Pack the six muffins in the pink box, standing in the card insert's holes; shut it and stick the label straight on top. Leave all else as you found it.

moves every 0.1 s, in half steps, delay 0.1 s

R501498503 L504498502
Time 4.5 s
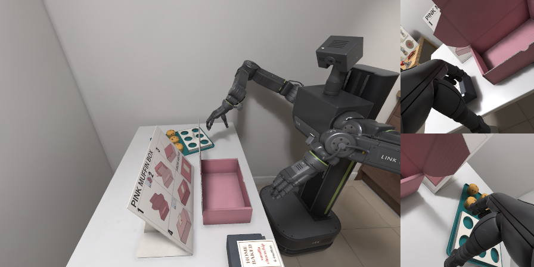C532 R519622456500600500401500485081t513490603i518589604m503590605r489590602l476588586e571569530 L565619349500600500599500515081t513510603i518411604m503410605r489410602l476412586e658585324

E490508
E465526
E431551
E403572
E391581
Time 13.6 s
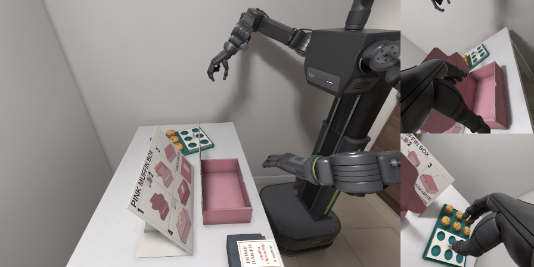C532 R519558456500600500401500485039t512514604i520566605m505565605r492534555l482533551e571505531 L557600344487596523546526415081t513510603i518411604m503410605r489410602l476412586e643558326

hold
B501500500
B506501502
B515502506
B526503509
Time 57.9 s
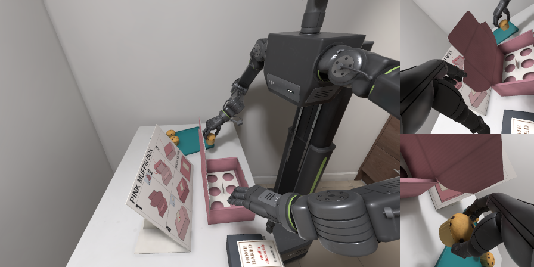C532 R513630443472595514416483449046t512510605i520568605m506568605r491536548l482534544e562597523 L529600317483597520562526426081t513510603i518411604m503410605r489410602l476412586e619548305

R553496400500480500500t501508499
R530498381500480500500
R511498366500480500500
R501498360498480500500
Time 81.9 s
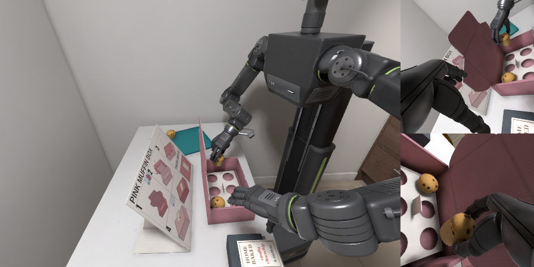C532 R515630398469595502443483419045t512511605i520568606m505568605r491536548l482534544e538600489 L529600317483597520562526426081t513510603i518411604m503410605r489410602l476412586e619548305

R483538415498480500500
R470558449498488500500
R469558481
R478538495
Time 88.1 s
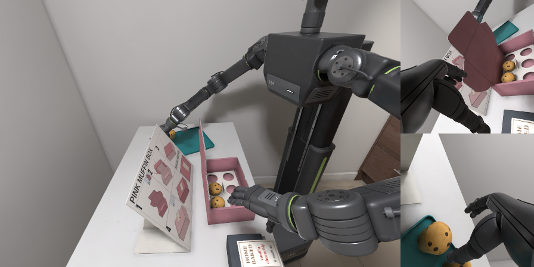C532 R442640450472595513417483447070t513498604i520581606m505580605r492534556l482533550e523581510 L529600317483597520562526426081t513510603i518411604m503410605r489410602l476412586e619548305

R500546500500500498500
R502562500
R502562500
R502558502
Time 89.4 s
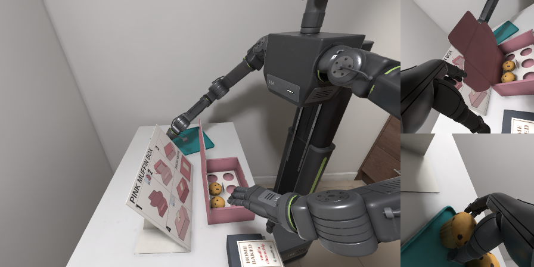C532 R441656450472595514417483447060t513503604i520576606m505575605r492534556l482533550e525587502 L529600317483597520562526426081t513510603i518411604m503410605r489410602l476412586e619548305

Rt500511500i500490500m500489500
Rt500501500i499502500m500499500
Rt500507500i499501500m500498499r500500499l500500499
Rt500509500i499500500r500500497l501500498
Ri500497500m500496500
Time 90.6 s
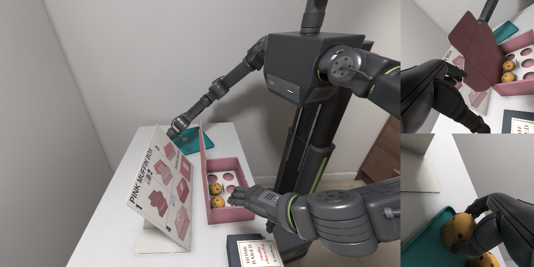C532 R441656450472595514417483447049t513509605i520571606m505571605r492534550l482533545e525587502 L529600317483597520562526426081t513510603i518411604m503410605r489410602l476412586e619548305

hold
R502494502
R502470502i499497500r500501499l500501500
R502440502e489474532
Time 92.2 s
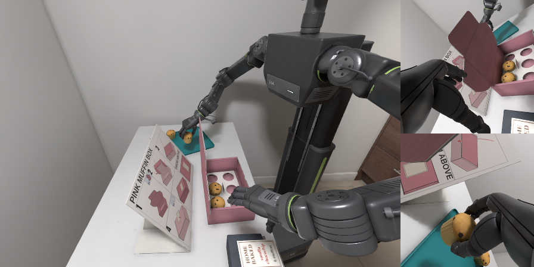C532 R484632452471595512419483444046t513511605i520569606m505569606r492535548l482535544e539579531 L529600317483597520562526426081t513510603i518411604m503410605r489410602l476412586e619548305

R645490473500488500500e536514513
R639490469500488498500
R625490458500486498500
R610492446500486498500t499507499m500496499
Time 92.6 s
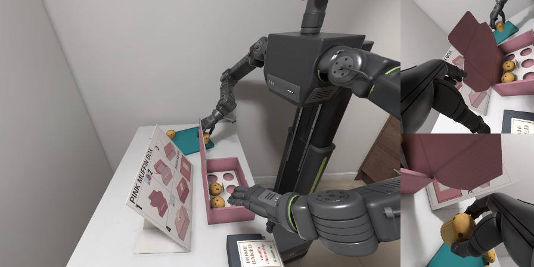C532 R506630447471595510423483438046t513511605i520569606m505569606r492535548l482535544e545582532 L529600317483597520562526426081t513510603i518411604m503410605r489410602l476412586e619548305

R584494429500484498500
R559494412500482500500
R530496393500480500500
R508496376498480500500e470554395
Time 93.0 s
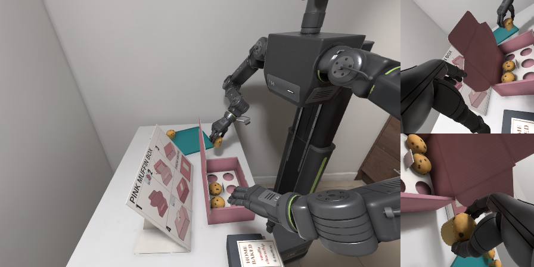C532 R518629433470595508430483431045t512511604i520569606m505569605r492535548l482535544e546592522 L529600317483597520562526426081t513510603i518411604m503410605r489410602l476412586e619548305

R491498366498480500500e458544383
R483500363498478498500
R476510377500480500500
R471522399500484500500
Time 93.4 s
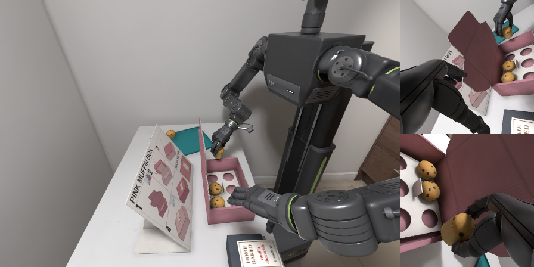C532 R515630411470595504438484423045t512511604i520569606m505569605r492535548l482535544e539598503 L529600317483597520562526426081t513510603i518411604m503410605r489410602l476412586e619548305

R464546433498488500500
R457562465
R466554489
hold
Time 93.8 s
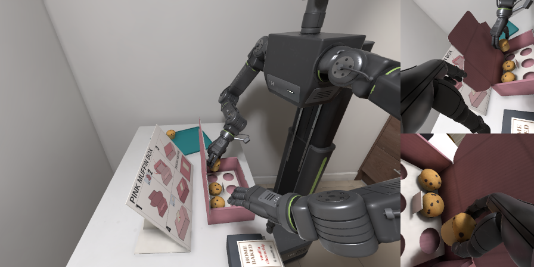C532 R509638402470595503442484420045t512511604i520569606m505569605r492535548l482535544e538599496 L529600317483597520562526426081t513510603i518411604m503410605r489410602l476412586e619548305

hold
R500502504
hold
hold
R506524504
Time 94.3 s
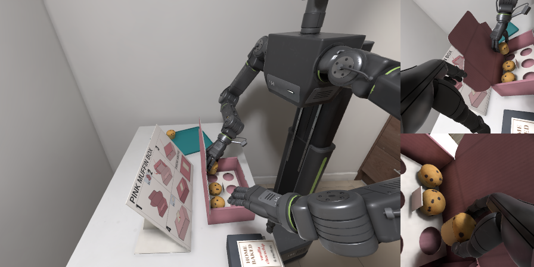C532 R509640402470595502442483420045t512511604i520569606m505569605r492535548l482535544e538599496 L529600317483597520562526426081t513510603i518411604m503410605r489410602l476412586e619548305

R510548504
R510568504e518512495
R508572504e516510491
R504564502
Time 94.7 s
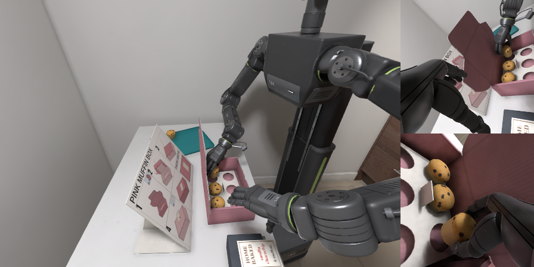C532 R510649402470595502442483421045t512511604i520569606m505569605r492535548l482535544e541601495 L529600317483597520562526426081t513510603i518411604m503410605r489410602l476412586e619548305

R504552502
R502532502t501506500m500495499
hold
hold
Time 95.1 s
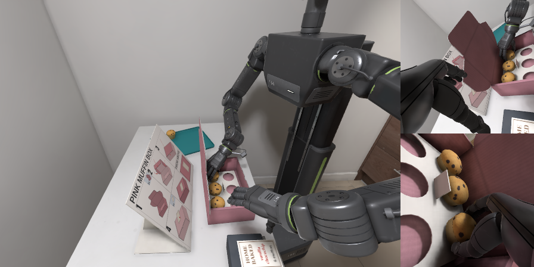C532 R510656402470595502442483420045t513511605i520569606m505569605r492535548l482535544e542602494 L529600317483597520562526426081t513510603i518411604m503410605r489410602l476412586e619548305

hold
hold
Rt500503500i500499500m500498500
Rt499500500i500499500m500499500
R500496502t500499500i500501500m500501500
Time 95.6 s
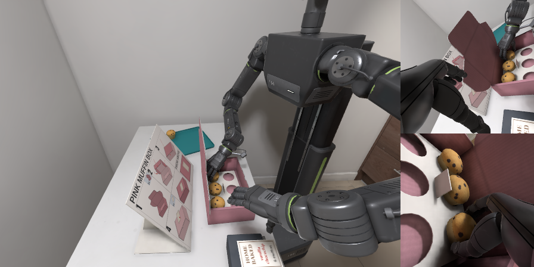C532 R510656402470595502442483420046t513511605i520569606m505569605r492535548l482535544e542602494 L529600317483597520562526426081t513510603i518411604m503410605r489410602l476412586e619548305

R500494502t500499500i500502500m500502500
Rt500498500i500503500m500503500
R502490502t500497500i500503500m500503500
R502468502t500491500i500508500m500508500r500500502l500500501
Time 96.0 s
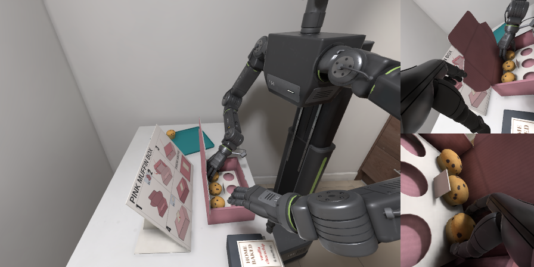C532 R510655402470595502442483420051t513508605i520572606m505571605r492535548l482535544e542602495 L529600317483597520562526426081t513510603i518411604m503410605r489410602l476412586e619548305

R506440502t500490500i500510500m500509500l500498504
R516410503r500497503
R530396507500502500500i500502500r500498503l500500502e484490511
R533402525500510500500r500499503l501500501
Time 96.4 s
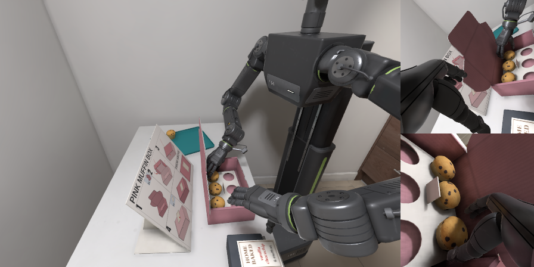C532 R511646403470595502442483420070t513499605i520582606m506580606r492534551l482533547e540601496 L529600317483597520562526426081t513510603i518411604m503410605r489410602l476412586e619548305

R528420545498518500500r500500502l501500501
R518450571494530498500r500500502
R505474592492538498500i500500499l500500501
R498490604492546498500l500500501e558504566
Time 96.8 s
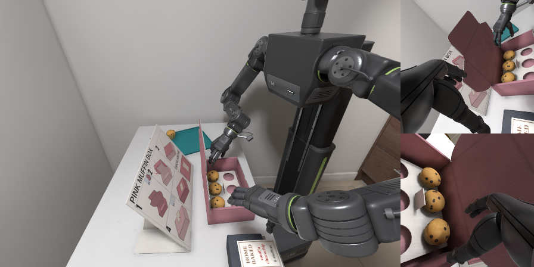C532 R515633410471595503434482428070t513498605i520581606m506581605r492533554l482533548e543600503 L529600317483597520562526426081t513510603i518411604m503410605r489410602l476412586e619548305

R494496610492548498500r500501501l500500501e578508563
R494500610492550498500e594512557
R494502612494548498500e602510553
R490502612494548498500e603506545
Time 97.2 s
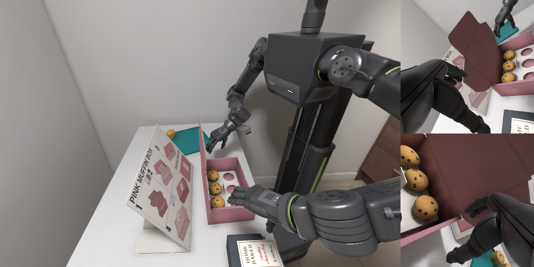C532 R514632427474596505417480448070t513498605i520581605m506581605r492534555l482533550e556601513 L529600317483597520562526426081t513510603i518411604m503410605r489410602l476412586e619548305

R484502612494546498500e601502539
R470502609494544500500e589500529
R456504605494540500500e579500519
R439504602496536500500e562502506
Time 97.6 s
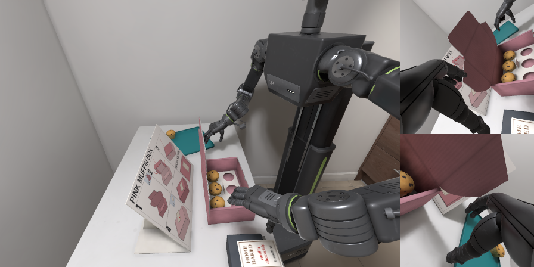C532 R511633444477597508406480471070t513498605i520581605m506581605r492534555l482533550e571601520 L529600317483597520562526426081t513510603i518411604m503410605r489410602l476412586e619548305

R423504599496532500500e532498505
R407506597496530500500e496494510
R395506594496526500500
R389506592498526500500
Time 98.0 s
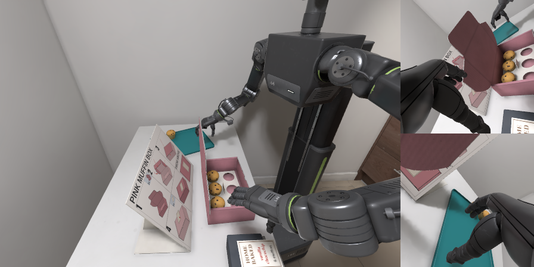C532 R498633460480598509403481489070t513498605i520581605m506581605r492534555l482533550e573601521 L529600317483597520562526426081t513510603i518411604m503410605r489410602l476412586e619548305

R387504592498524500500
R387504592496524500500
R385502592496524500500
R385502590496524500500
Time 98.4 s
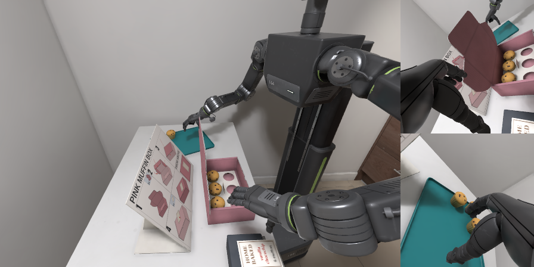C532 R479635474482598510402481502070t513498605i520581605m506581605r492534555l482533550e564599522 L529600317483597520562526426081t513510603i518411604m503410605r489410602l476412586e619548305

R385502590496524500500e434484496
R385504590496524500500
R389506590496522500500
R401520581496520502500
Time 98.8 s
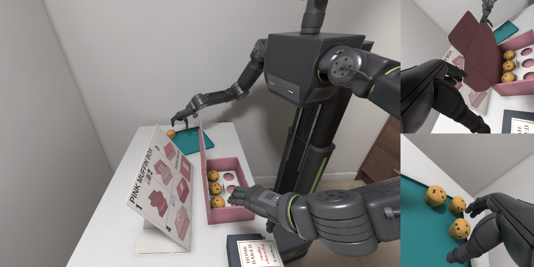C532 R460635489484598510403483516070t513498605i520581605m506581605r492534555l482533550e553596521 L529600317483597520562526426081t513510603i518411604m503410605r489410602l476412586e619548305

R418534567498516502500
R449532542498512502500
hold
R494506508
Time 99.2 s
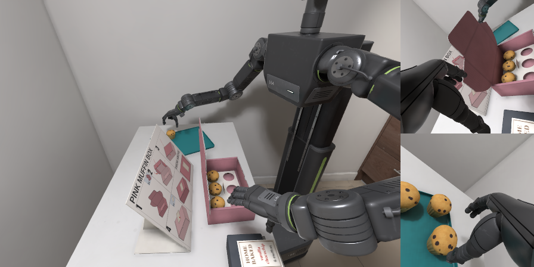C532 R447640499485598509405483525070t513498605i520581605m506581605r492534555l482533550e547595518 L529600317483597520562526426081t513510603i518411604m503410605r489410602l476412586e619548305

hold
hold
hold
hold
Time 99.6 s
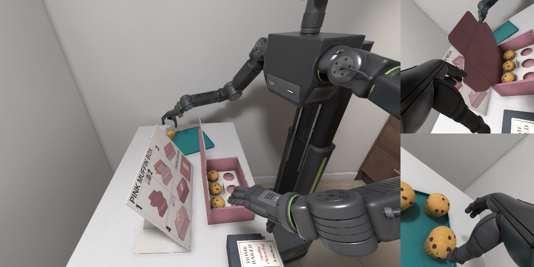C532 R447640499484598509405482525070t513498605i520581605m506581605r492534555l482533550e547595517 L529600317483597520562526426081t513510603i518411604m503410605r489410602l476412586e619548305

R500524500
R500546500502498498500
R502562500
R502562500
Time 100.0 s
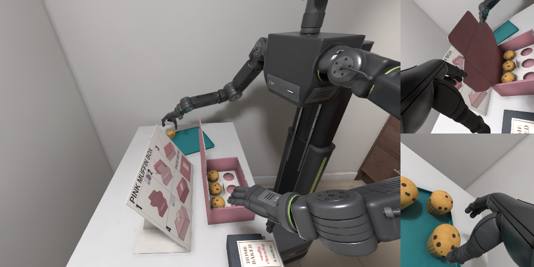C532 R447646499485598510405483525070t513498605i520581605m506581605r492534555l482533550e546597515 L529600317483597520562526426081t513510603i518411604m503410605r489410602l476412586e619548305

R502558500
R502552500
R502536500
hold
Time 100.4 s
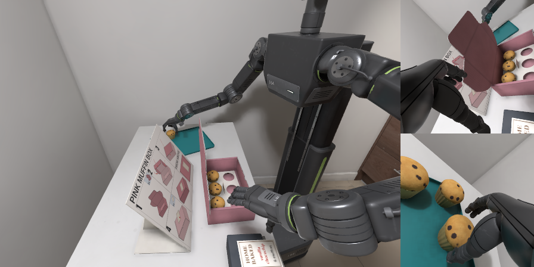C532 R447655499485598510404483524070t513498605i520581605m506581605r492534555l482533550e546598512 L529600317483597520562526426081t513510603i518411604m503410605r489410602l476412586e619548305

hold
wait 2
Rt500505500i500493500m500495500
Rt500510500i500488500m500489500
Rt500511500i500487500m500488500
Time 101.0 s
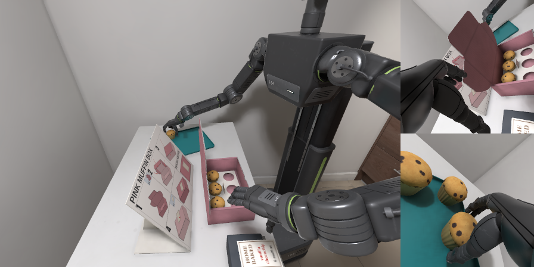C532 R447656499485598510404483524064t513501605i520577605m505578606r492534555l482533550e546598511 L529600317483597520562526426081t513510603i518411604m503410605r489410602l476412586e619548305

Rt500510500i500494500m500489500
Rt500499500i500499500m500500499
Rt500505500i500498500m500499499r500500499
Rt500508500i500496500m500498499r500500497l500500498
Rt500508500
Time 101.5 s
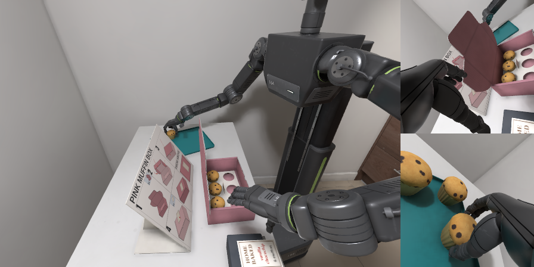C532 R447656499485598510404483524053t513505605i520570605m506571605r492534555l482533549e546598511 L529600317483597520562526426081t513510603i518411604m503410605r489410602l476412586e619548305

Rm500496500
Rt500507500i499495500r500500498l501500498
Rr500500498
Rt501508500r500500498l500500498
hold
Rr500501498l500500498
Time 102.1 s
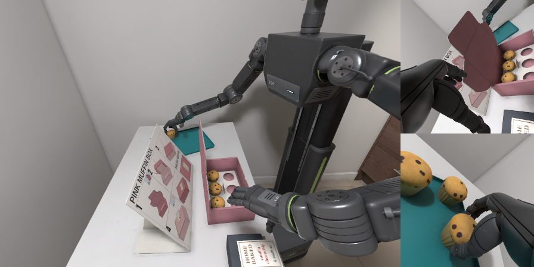C532 R447656499485598510404483524050t513507605i520569605m506569605r492534551l482533546e546598511 L529600317483597520562526426081t513510603i518411604m503410605r489410602l476412586e619548305

hold
hold
R500494502
R500470502i500495500m500496500r499501499l500501500
R502438502
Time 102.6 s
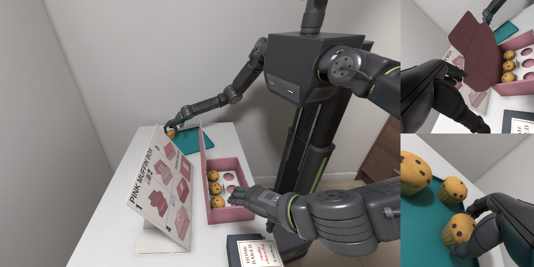C532 R447655499485598510404483524049t513508605i520569605m506569605r492535549l482533544e546598512 L529600317483597520562526426081t513510603i518411604m503410605r489410602l476412586e619548305

R506404498e503480540
R512386492500498500500
R533396475500492500500
R556420454500486500500
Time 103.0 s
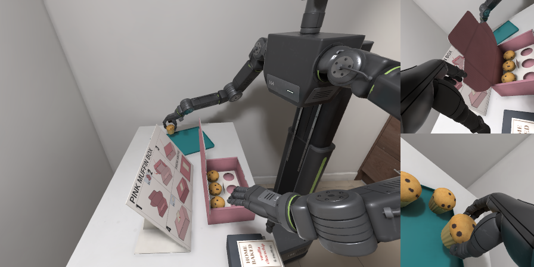C532 R448641498485598510404483524048t513508605i520567606m506568606r491535548l482534544e547595518 L529600317483597520562526426081t513510603i518411604m503410605r489410602l476412586e619548305

R582450433500478500500
R599472417498474500500
R611486408498470498500t500508499
R615492404498470498500
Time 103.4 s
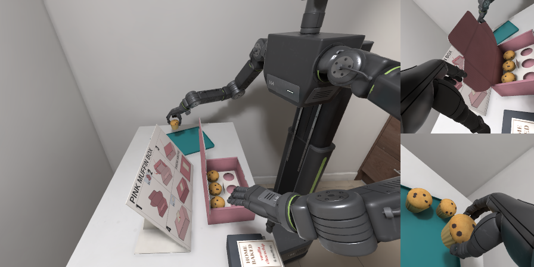C532 R460632487483598508402482513047t513508605i520567606m506568606r491535548l482534544e556596523 L529600317483597520562526426081t513510603i518411604m503410605r489410602l476412586e619548305

R615494404500470498500e552508510
R615496404500470498500e548508506
R615494402498470500500e544508501
R615494402498470498500
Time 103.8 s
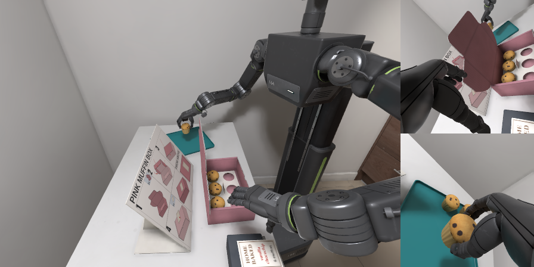C532 R479631472482598506402483496046t513509604i520567606m506568606r491535548l482534544e564597524 L529600317483597520562526426081t513510603i518411604m503410605r489410602l476412586e619548305

R615494404498470500500
R615494404500470498500
R613494402498470498500
R609494400498468498500
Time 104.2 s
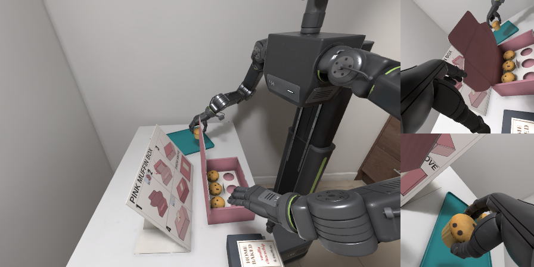C532 R497630456482598503404483480046t513509604i520567606m506568606r491535548l482534544e571600521 L529600317483597520562526426081t513510603i518411604m503410605r489410602l476412586e619548305

R600494395498468500500
R590496389500468500500e516528447
R574496380498470500500i500495499m499496499e506534428
R562496374498470498500e519540403
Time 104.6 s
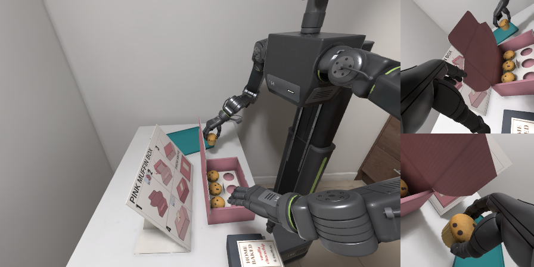C532 R513629438481598500409483463046t513509604i520567606m506568606r491535548l482534544e575605513 L529600317483597520562526426081t513510603i518411604m503410605r489410602l476412586e619548305

R549498366498470498500e536542379
R541498359498470500500
R535496357498470500500e492524386
R533498357500470500500e467514397
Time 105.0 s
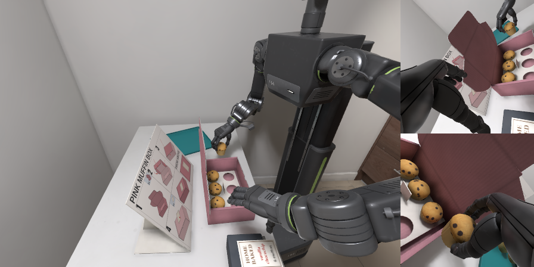C532 R521629416483598496416483449045t513509604i520566605m505567605r491535548l482534544e578611494 L529600317483597520562526426081t513510603i518411604m503410605r489410602l476412586e619548305

R531498359500470500500
R531498357498468500500
R531498357498468500500e463496397
R533498357498470500500e439488404
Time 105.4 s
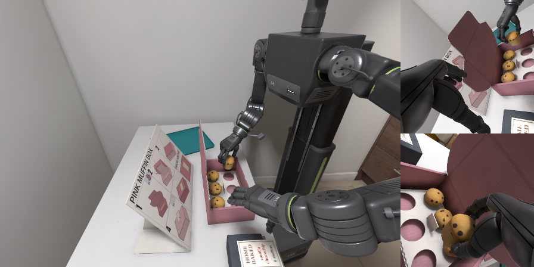C532 R526629392483598494426483435045t513509604i520566605m505567605r491535548l482534544e573612477 L529600317483597520562526426081t513510603i518411604m503410605r489410602l476412586e619548305

R530506367498472500500e415478417
R526518385498476500500e400470433
R517546421498482498500e409472461
R509566458e427478484
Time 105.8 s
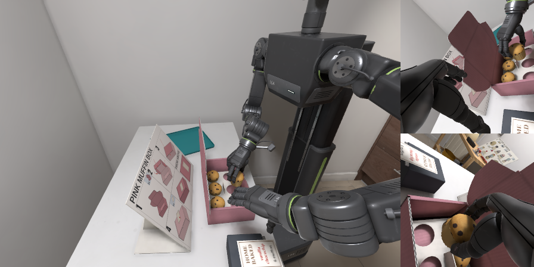C532 R531631370484598491436483425045t513509604i520566605m505567605r491535548l482534544e559608465 L529600317483597520562526426081t513510603i518411604m503410605r489410602l476412586e619548305

R502558486e454488498
R500536500i499497500m501498500e476494503
hold
hold
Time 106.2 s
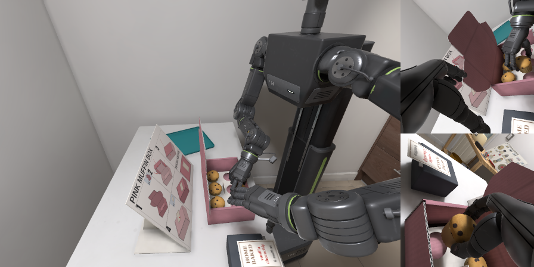C532 R532639366485598491438483423045t513509604i520566605m505567605r491535548l482534544e553606465 L529600317483597520562526426081t513510603i518411604m503410605r489410602l476412586e619548305

Rt500509499i500494499m500496499
hold
hold
hold
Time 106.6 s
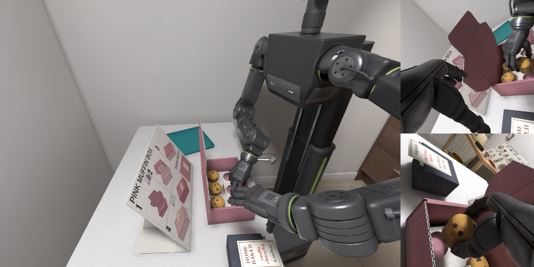C532 R532640366485598490438483423044t513509604i520566605m506566605r491535548l482534544e553606465 L529600317483597520562526426081t513510603i518411604m503410605r489410602l476412586e619548305

hold
R500498504
hold
Rt501508500
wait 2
R504522500
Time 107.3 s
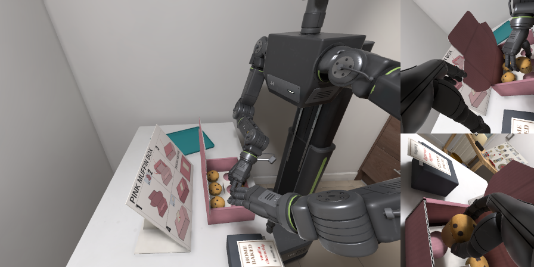C532 R532640367485598490438483423044t513510604i520565605m506566605r491535548l482534544e553606465 L529600317483597520562526426081t513510603i518411604m503410605r489410602l476412586e619548305

R506544498e496498496
R508564498e490494496
R504568500e490494496
R502562502e496496496
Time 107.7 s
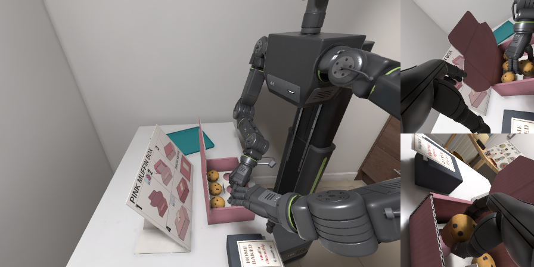C532 R532647366485598491438483423044t513510605i520565605m506566605r491535548l482534544e552606464 L529600317483597520562526426081t513510603i518411604m503410605r489410602l476412586e619548305

R502548502e494496494
R502528502e492496496
hold
hold
